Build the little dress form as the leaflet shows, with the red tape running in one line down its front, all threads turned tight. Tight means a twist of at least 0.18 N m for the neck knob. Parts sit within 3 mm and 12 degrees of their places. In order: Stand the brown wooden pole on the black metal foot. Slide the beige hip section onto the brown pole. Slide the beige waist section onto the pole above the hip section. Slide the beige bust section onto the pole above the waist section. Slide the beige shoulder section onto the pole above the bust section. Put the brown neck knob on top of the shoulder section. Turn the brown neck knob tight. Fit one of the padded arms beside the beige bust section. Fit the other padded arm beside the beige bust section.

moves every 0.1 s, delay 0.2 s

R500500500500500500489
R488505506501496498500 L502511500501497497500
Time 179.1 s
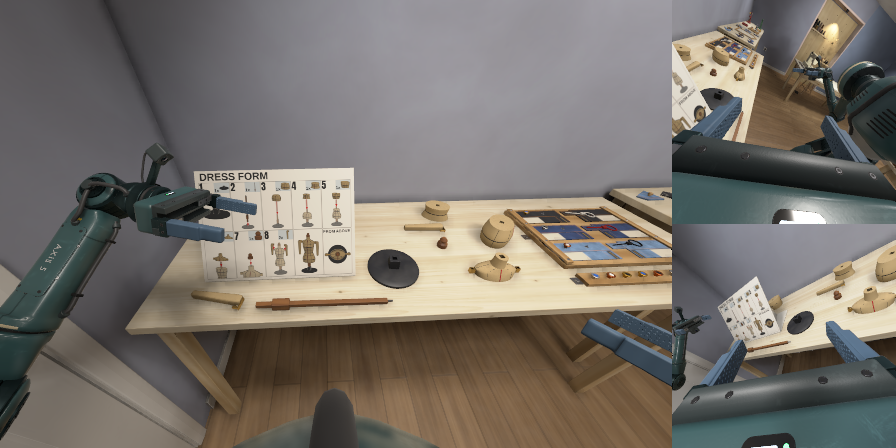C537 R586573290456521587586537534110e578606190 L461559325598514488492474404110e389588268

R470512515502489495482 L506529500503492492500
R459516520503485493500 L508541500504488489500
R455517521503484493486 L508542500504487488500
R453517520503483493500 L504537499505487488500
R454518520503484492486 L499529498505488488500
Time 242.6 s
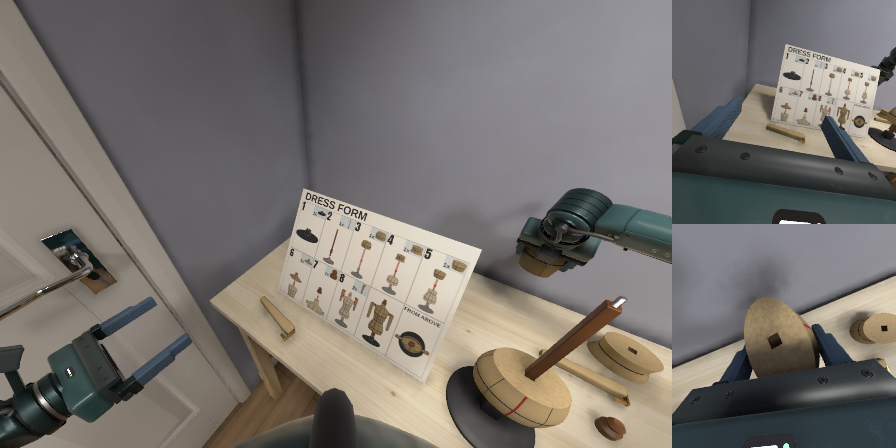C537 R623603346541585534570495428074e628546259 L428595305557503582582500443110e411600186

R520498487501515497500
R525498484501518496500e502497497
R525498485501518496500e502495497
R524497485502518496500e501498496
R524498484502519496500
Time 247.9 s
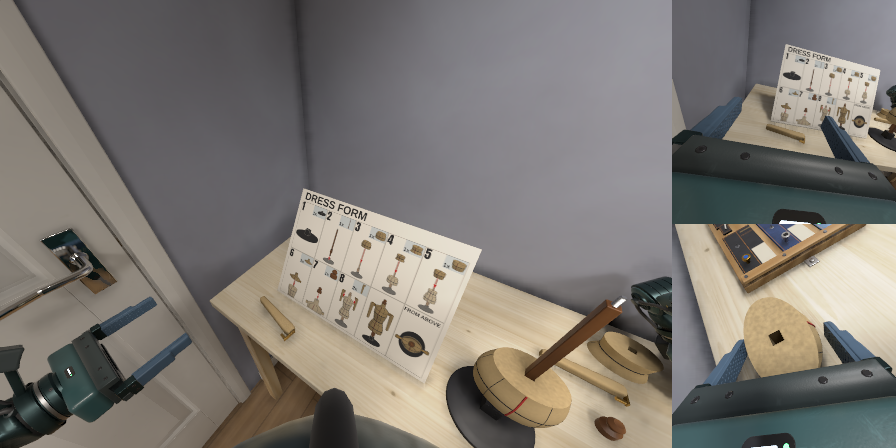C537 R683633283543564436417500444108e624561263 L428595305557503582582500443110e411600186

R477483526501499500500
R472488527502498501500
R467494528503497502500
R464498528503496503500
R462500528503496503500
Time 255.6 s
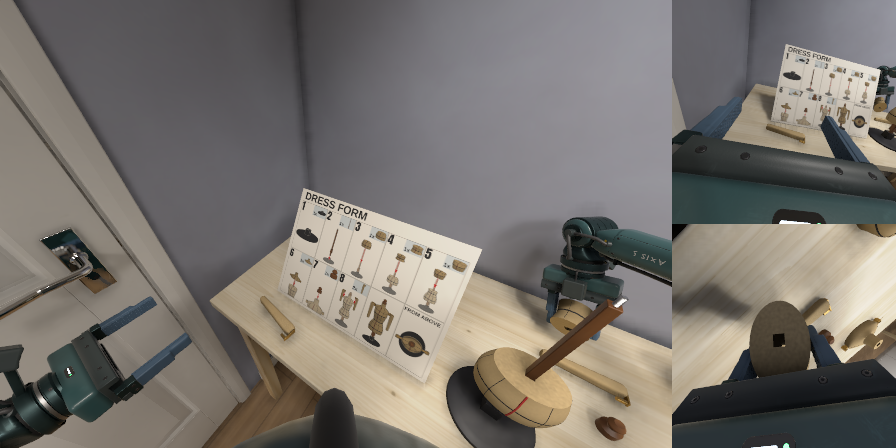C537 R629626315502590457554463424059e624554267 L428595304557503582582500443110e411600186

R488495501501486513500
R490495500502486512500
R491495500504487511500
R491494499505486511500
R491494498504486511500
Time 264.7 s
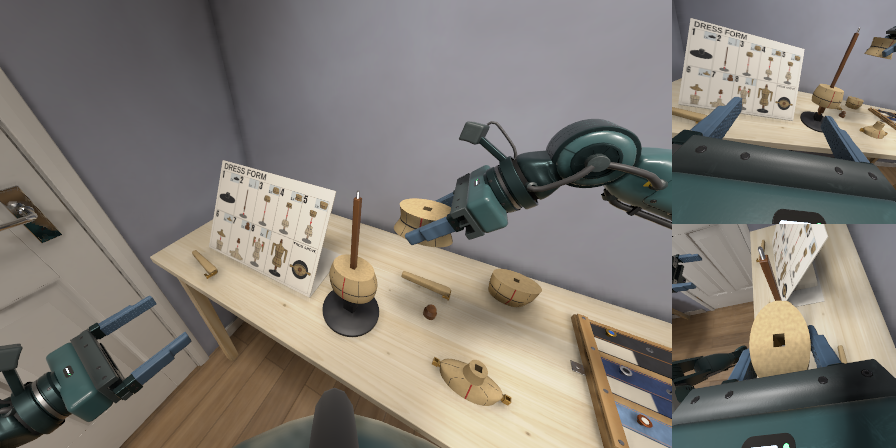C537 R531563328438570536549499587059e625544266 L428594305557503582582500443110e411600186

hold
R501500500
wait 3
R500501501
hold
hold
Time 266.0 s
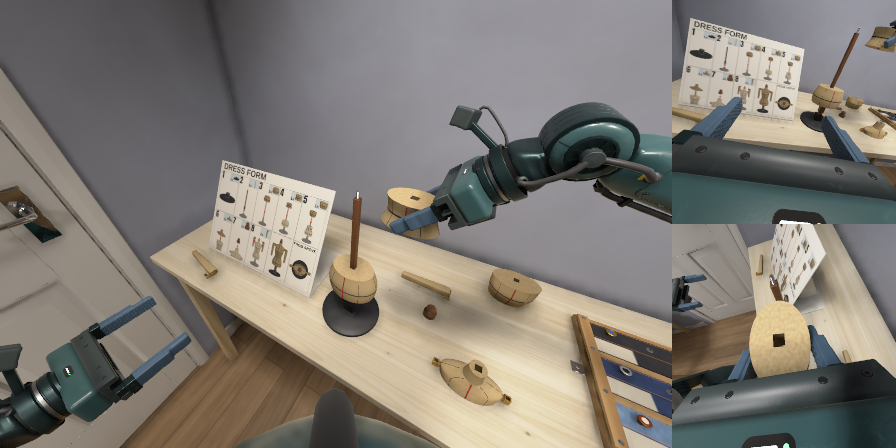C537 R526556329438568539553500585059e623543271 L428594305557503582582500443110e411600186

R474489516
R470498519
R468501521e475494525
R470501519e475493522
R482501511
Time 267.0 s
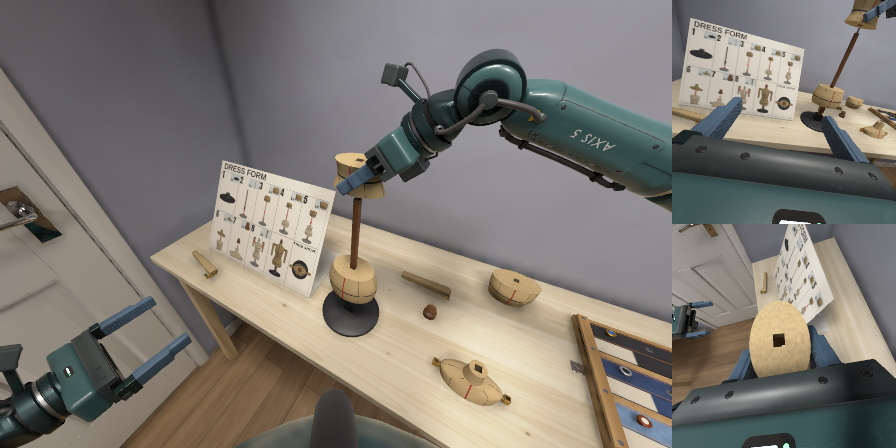C537 R507548341438569538553501585059e604536291 L428594305557503582582500443110e411600186

R500501500
R500503500
R500504500
R500505500
R500505500
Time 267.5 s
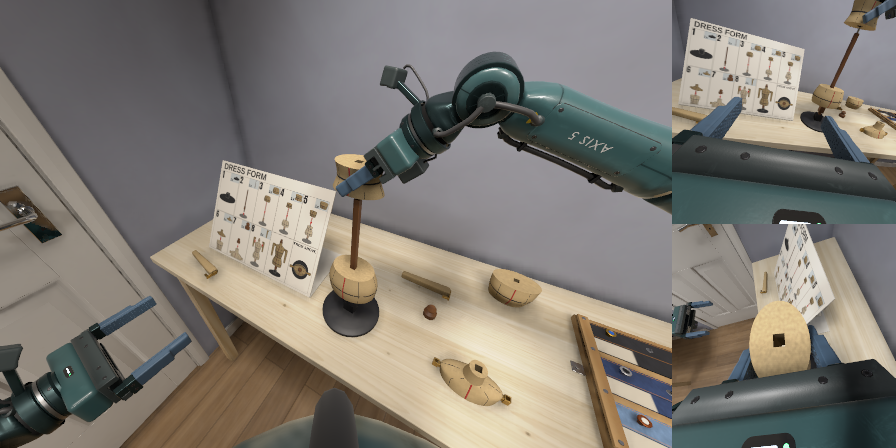C537 R506549341438569538553501585059e604536291 L428594305557503582582500443110e411600186

R500505500
R500505500
R500505500
R500505500
R500505500
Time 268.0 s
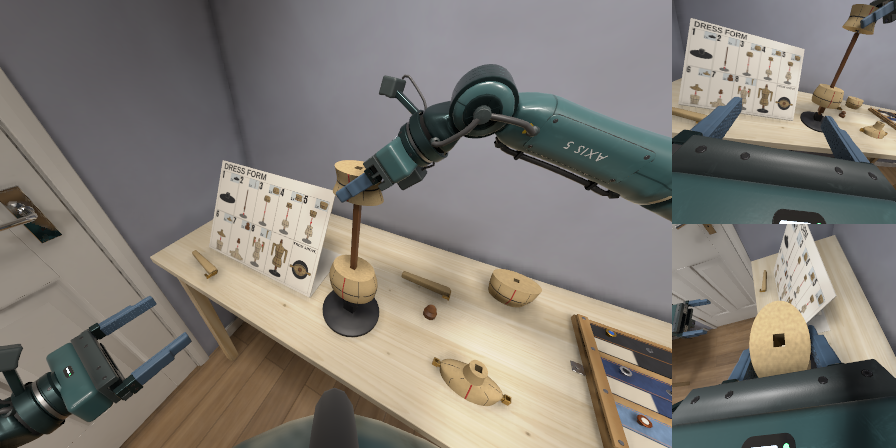C537 R506552341438569538553501585059e605538291 L428594305557503582582500443110e411600186

R500506500499500500500
R500506500
R500505500
R500507500
R500509500
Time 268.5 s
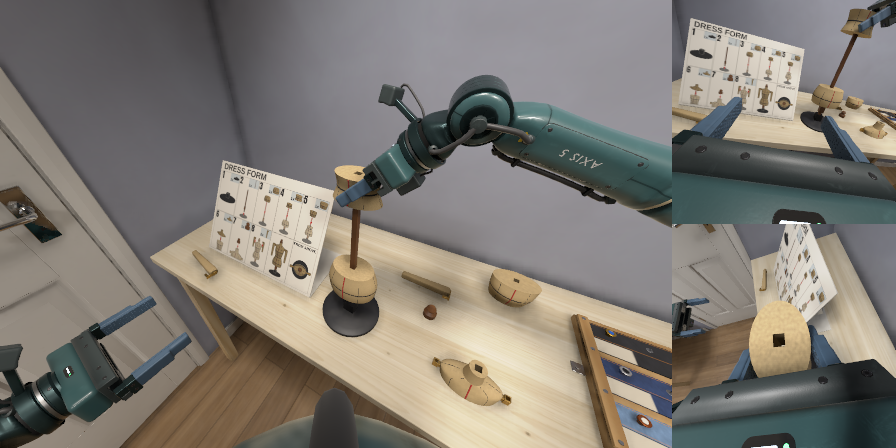C537 R506554342438569538553501585059e605539291 L428594305557503582582500443110e411600186

R500506500500500500496
R500503499
R500501500500500500496
hold
R500500500500500500496
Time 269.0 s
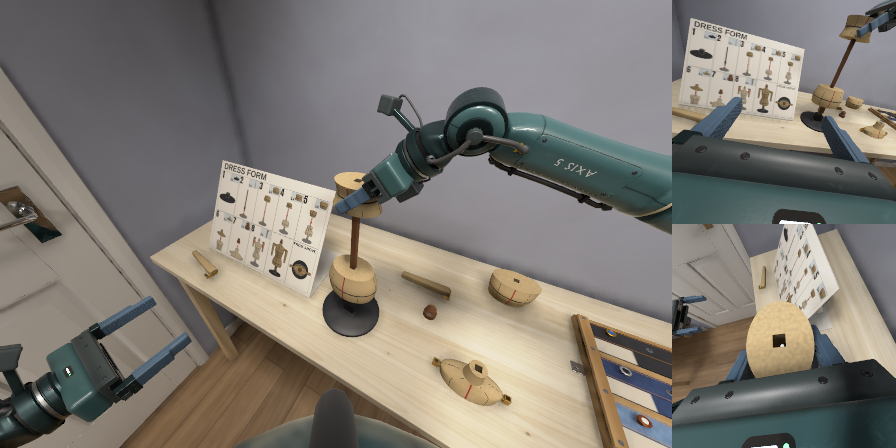C537 R506558341438569537553501585065e605540291 L428594305557503582582500443110e411600186

hold
R500500500500500500506
hold
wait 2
R500519499
R500539499
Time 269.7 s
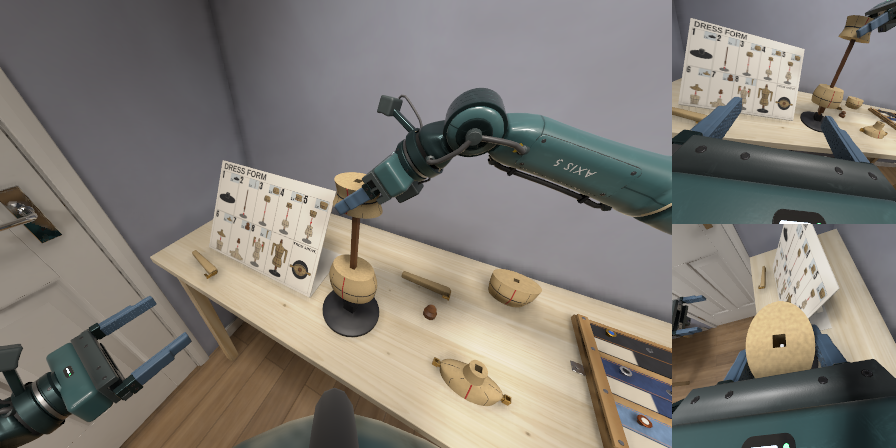C537 R506558342438569537553501585067e605540291 L428594305557503582582500443110e411600186

R500548500500500501500
R500548499
R500547499500500500506e503519496
R500547499e503517496
R500544500
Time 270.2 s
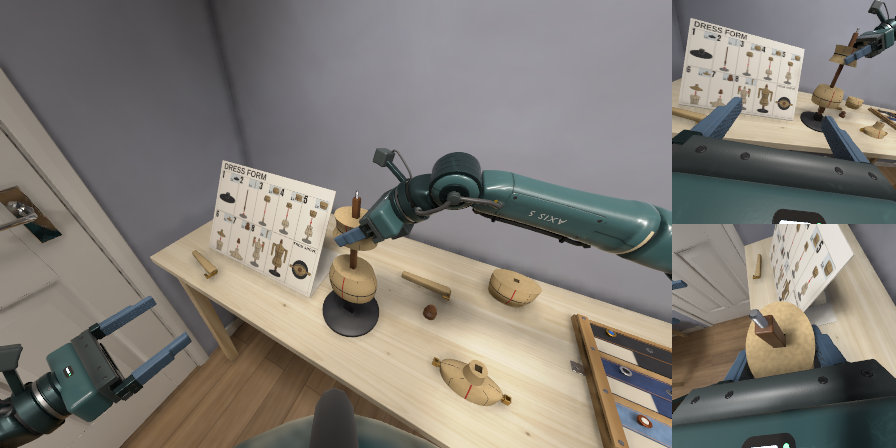C537 R506579342438569538553501585067e607549289 L428594305557503582582500443110e411600186

R500537500
R499525500500500501500
R500515500
R500509499
hold
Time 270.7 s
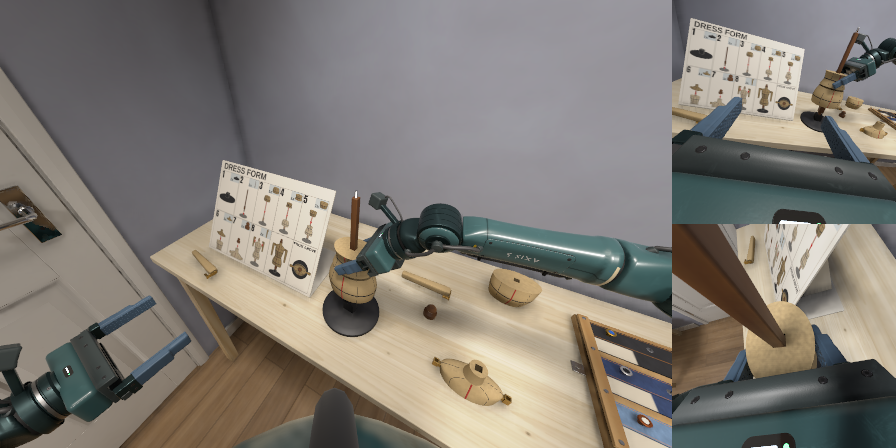C537 R506597342438568538553501585067e607558288 L428594305557503582582500443110e411600186

hold
hold
hold
hold
R500500500500500500500
hold
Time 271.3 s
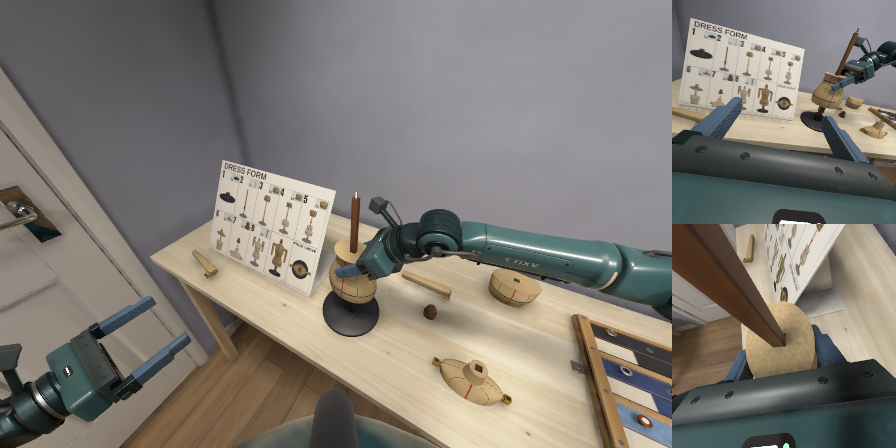C537 R506599341438568538553500585067e607559287 L428594305557503582582500443110e411600186

hold
hold
R500500500500500500500
hold
hold
hold
R500500500500500500512
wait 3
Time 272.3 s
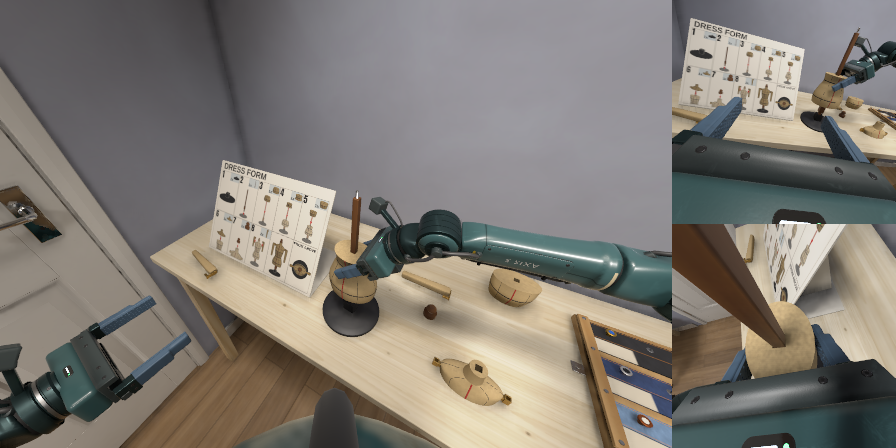C537 R506599341438568539553500585076e608559287 L428594305557503582582500443110e411600186

R500500500500500500507
R508492495498500500500
R518480489498500500507
R526475487
R530479487500499500506
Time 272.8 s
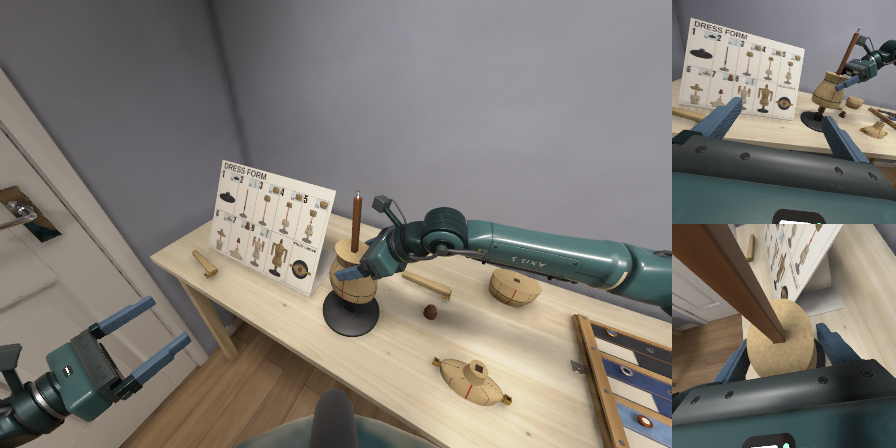C537 R509596340438569538553501585090e609558286 L428594304557503582582500443110e411600186

R534490492498498500500
R538501496495496501506
R542510500494495502500
R544516503494494502505
R545517505494494501500
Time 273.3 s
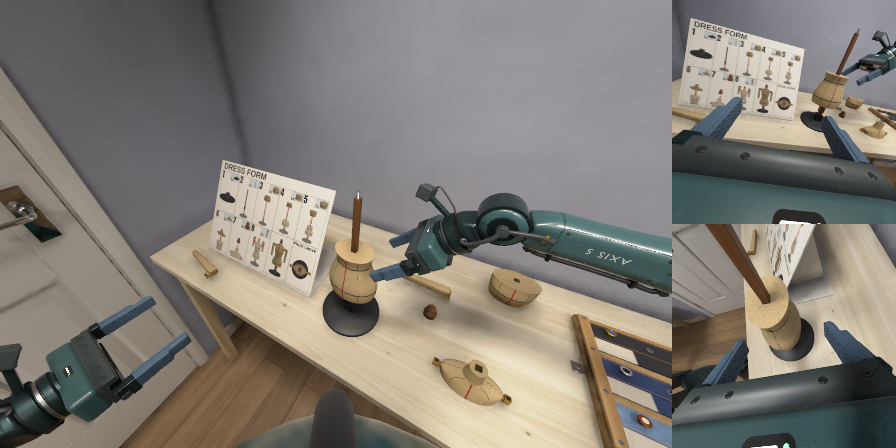C537 R527590335436570532549506587105e621553273 L428594305557503582582500443110e411600186

R546517506494495501500
R547517507496498501500
R548516508499501501500
R547514510500504500500
R548513511501505500500
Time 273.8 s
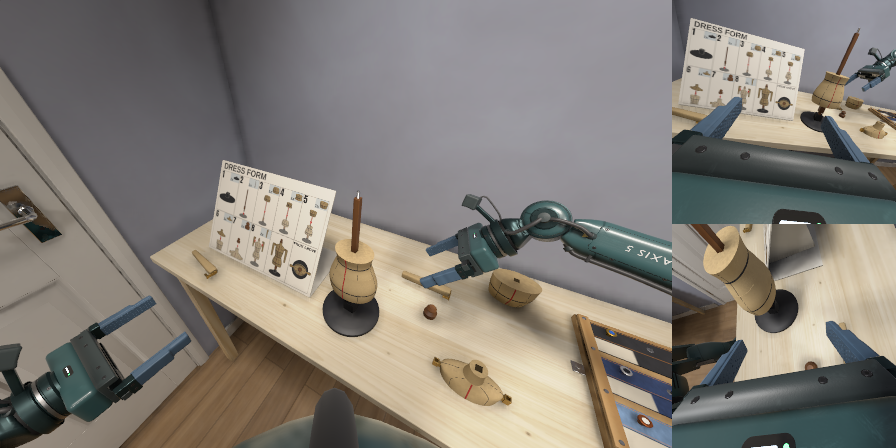C537 R552599337432570521543515589110e626555262 L428594304557503582582500443110e411600186

R548513511501505500500
R548513511501505500500e503497493
R548513511501505500500
R549512511501505501500
R548513509500505501500
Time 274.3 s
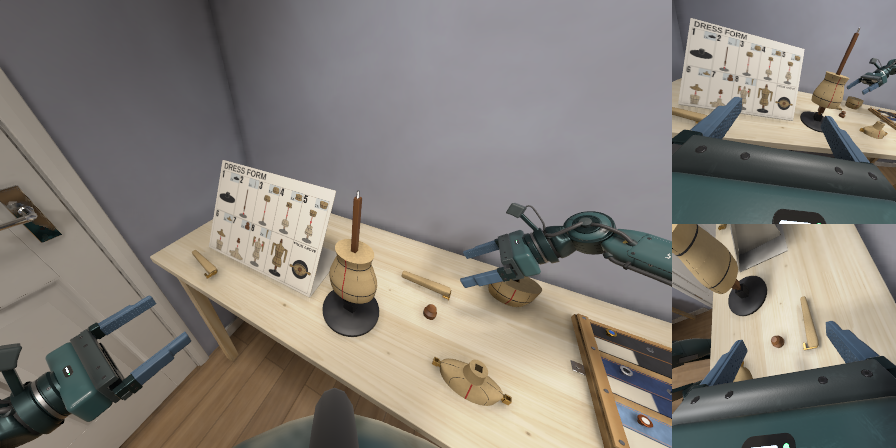C537 R579606343433569528550514585110e629554256 L428594305557503582582500443110e411600186

R548513506500505500500
R548513501502503498500
R548512497503501497500
R547512493503499496500
R547512489504498496500
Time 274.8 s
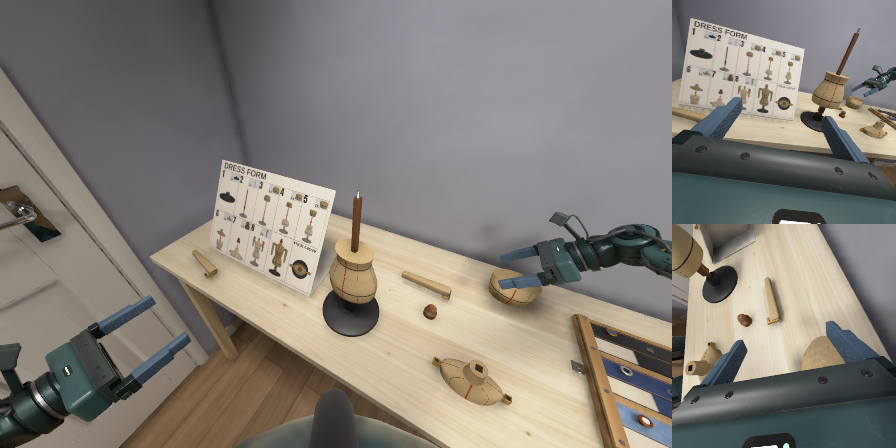C537 R605613345436569534556512582110e629556255 L428594304557503582582500443110e411600186

R548513485504498495500
R547512485504498495500
R533508489
R513504495501499499500
R502501499
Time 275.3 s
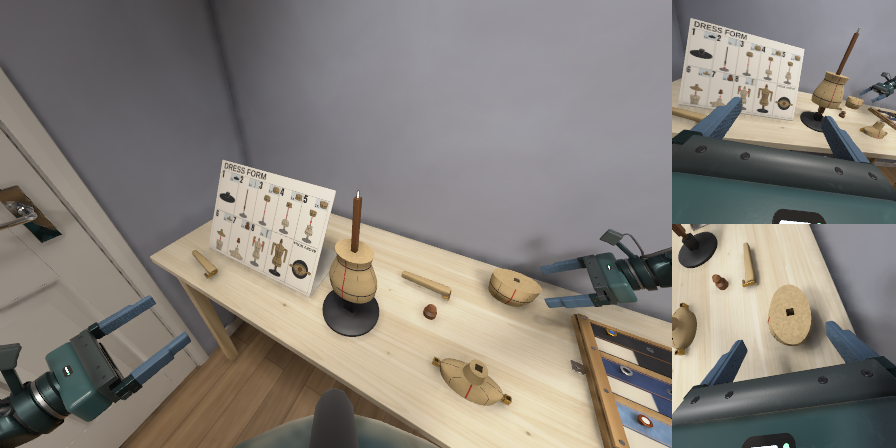C537 R630619338440571537554502584110e629558255 L428594305557503582582500443110e411600186

hold
hold
R493505506500501499500
R484512514500503499500
R479519517
R478522517501501500500
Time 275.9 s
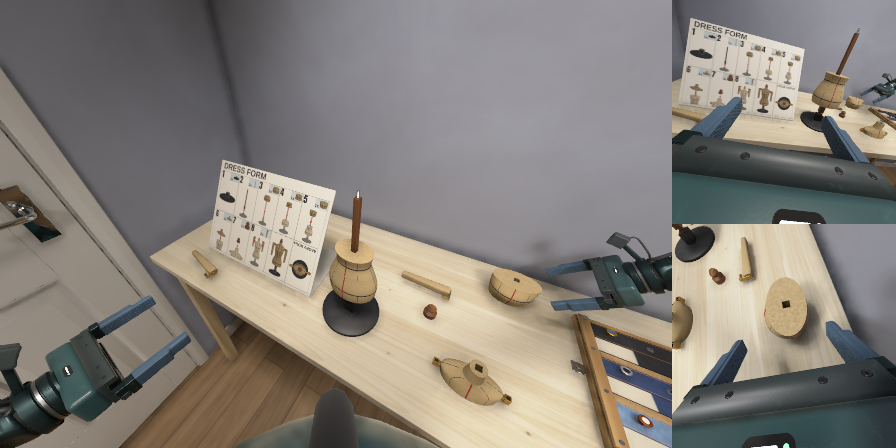C537 R631620338441571538554501584110e628559256 L428594305557503582582500443110e411600186

R480523515
R480523513
R484519510e493507512
R489513507
R495506504
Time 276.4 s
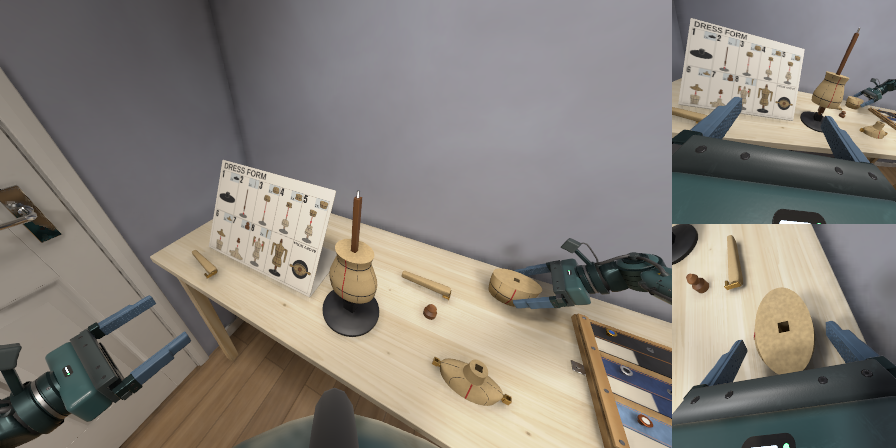C537 R620631347442571539556500583110e624565261 L428594305557503582582500443110e411600186

R498503501
hold
R500500500500500500496
hold
R500500500500500500496
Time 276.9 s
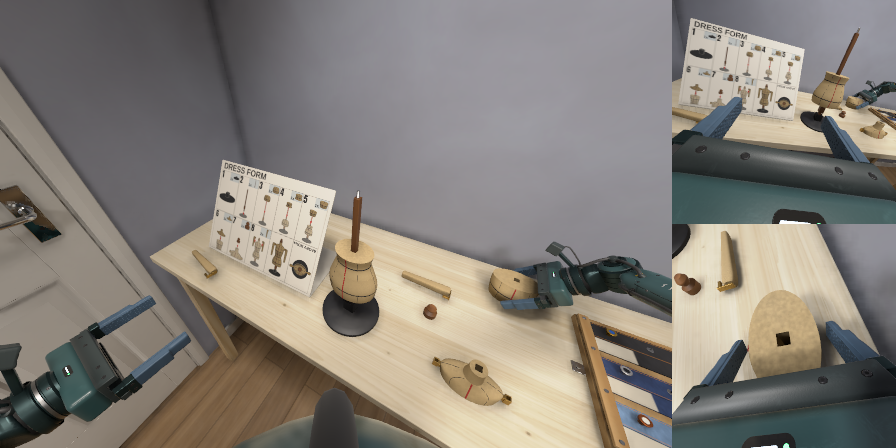C537 R617635349442571539556500583110e623566264 L428594305557503582582500443110e411600186

hold
R500500500500500500496
hold
R500500500500500500496
hold
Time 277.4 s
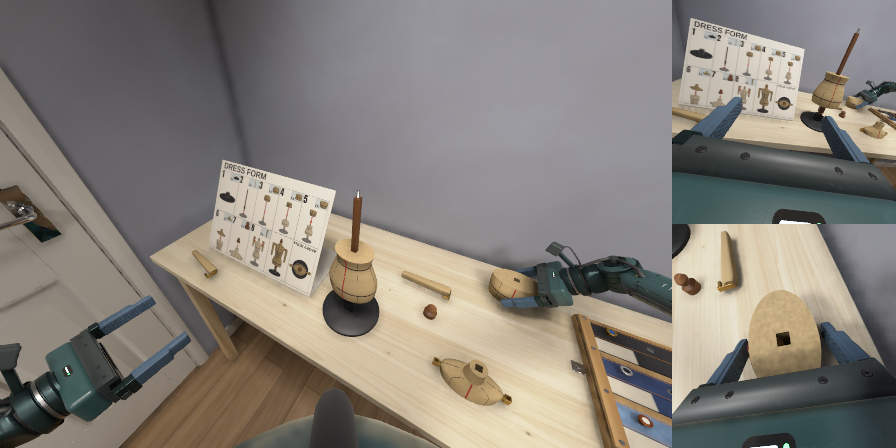C537 R617635349442571539556500583098e623566264 L428594305557503582582500443110e411600186

R500500500500500500496
hold
R500500500500500500496
hold
R500500500500500500496
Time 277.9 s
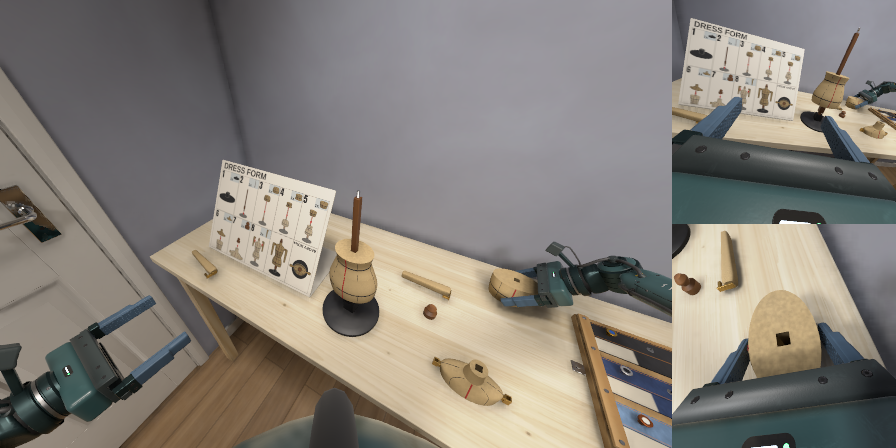C537 R617635349442571539556500583090e623566264 L428594305557503582582500443110e411600186

hold
R500500500500500500496
hold
R500500500500500500496
hold
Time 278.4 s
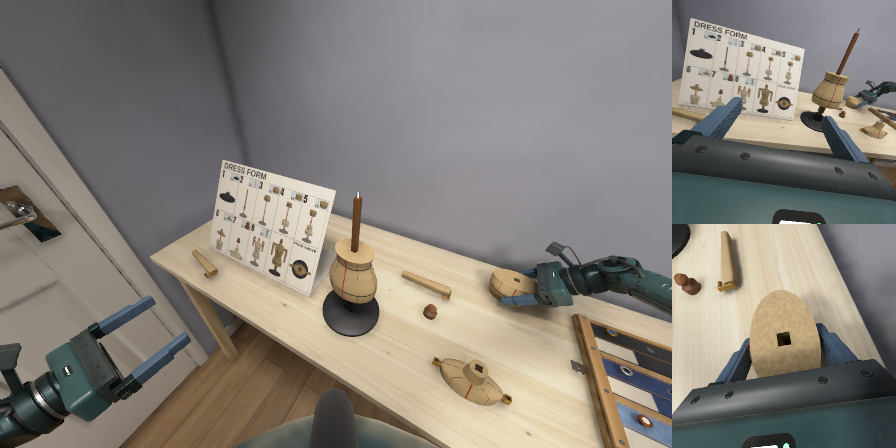C537 R617635349442571539556500583081e623566264 L428594305557503582582500443110e411600186

R500500500500500500496
hold
R500500500500500500496
hold
R500500500500500500496
hold
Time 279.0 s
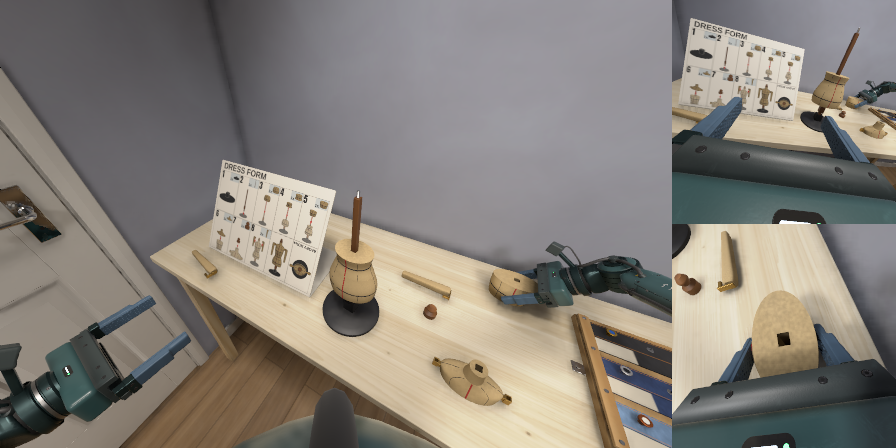C537 R617635349442571539556500583076e623566264 L428594305557503582582500443110e411600186

R500500500500500500496
hold
R499489500
R499474500500500500496
R493465498499500498500
R482466494498498497500
R470468491497496495500
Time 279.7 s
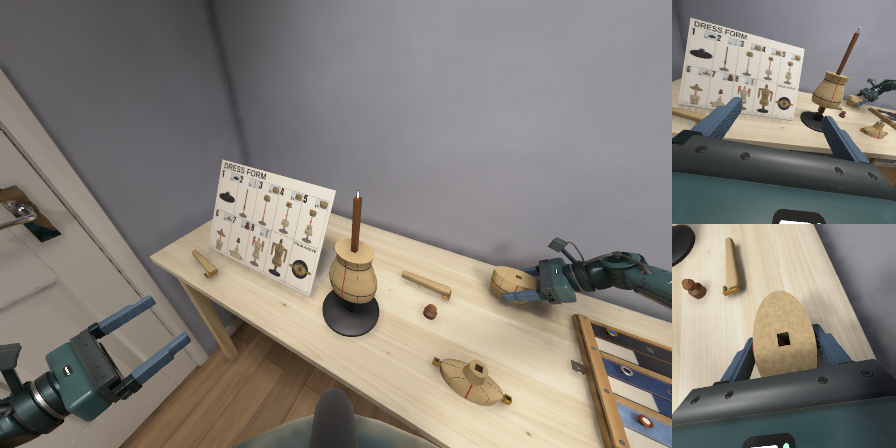C537 R617630349442571539556500583073e624563262 L428594304557503582582500443110e411600186

R462471489496496494500
R458472488495495493506
R456471487495495493500
R457471487495496494500
R455470488495496495500
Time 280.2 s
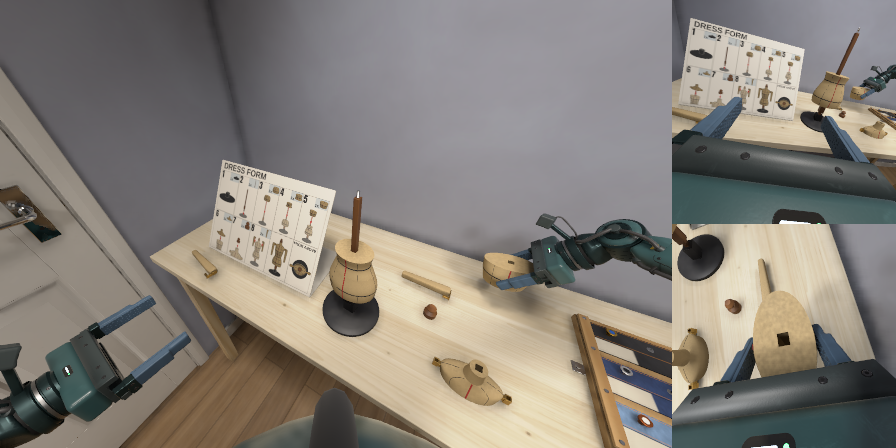C537 R600613344447579531551500586073e629554255 L428594305557503582582500443110e411600186

R455469489496499500500
R454469491498503506500
R455468491499505509500
R454467491499505510500
R454467490499505510500
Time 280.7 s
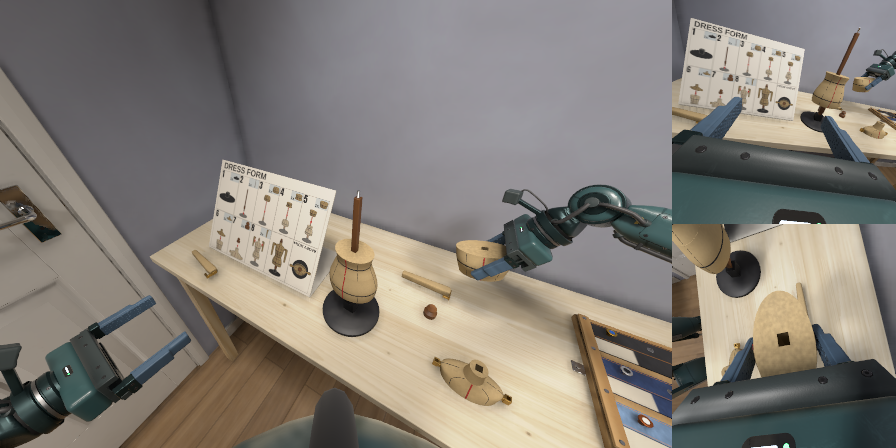C537 R576597339449583524549505587072e629550255 L428594305557503582582500443110e411600186

R456467489500504508500e499493505
R458467488502503505500
R459467487505503502500
R459467486506503500500
R460467486506503499500
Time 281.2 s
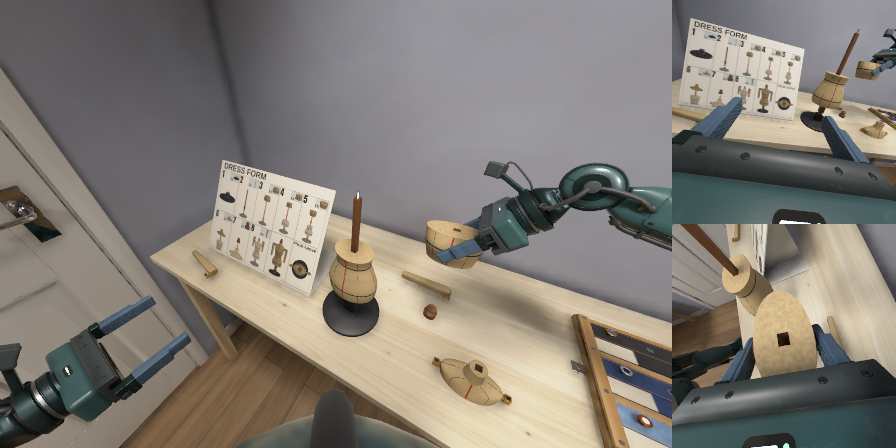C537 R552580334440575529555512583072e629547258 L428594305557503582582500443110e411600186

R460468486506503499500
R461468486506502499500
R472477489504502500500
R489490496502501500500
R499498500
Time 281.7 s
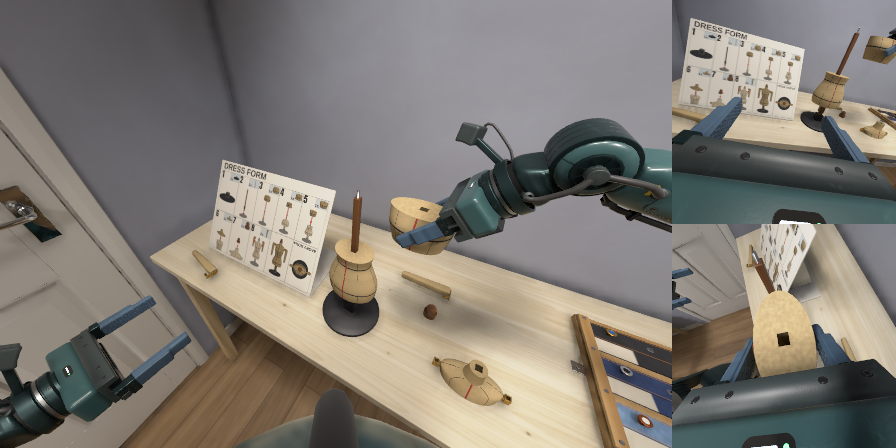C537 R529562326443572541559501581072e624543269 L428594305557503582582500443110e411600186

hold
R500500500
R496486502499499500500e496492506
R492468506499498499500e490484515
R487463510500498499500e484483521
